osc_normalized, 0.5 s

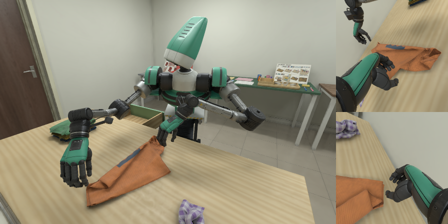R 727 -256 877, 9 10 -99, 93 35 12, 33, tips 15 23 124, 21 71 125, 4 71 125, -12 72 122, -28 73 110. L 448 -33 878, -3 -2 -100, -53 85 0, 34, tips 15 -23 124, 21 -71 126, 4 -71 125, -13 -72 122, -28 -73 109. Base. Camera 1064 102 1286, -90 -19 -38, -21 98 -1

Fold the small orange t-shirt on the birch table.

[0.086, 0.080, 0.012, -0.086, 0.012, -0.165, 0.30, 0.000, 0.000, 0.000, 0.000, 0.000, 0.000, 0.000, 0.000, 0.000, 0.000, 0.000, 0.000, 0.000, 0.000, 0.000, 0.354, 0.339, 0.007, 0.014, -0.033, -0.301, 0.31, 0.000, 0.000, 0.000, 0.000, 0.000, 0.000, 0.000, 0.000, 0.000, 0.000, 0.000, 0.000, 0.000, 0.000, 0.000, 0.000, 0.000, 0.000]
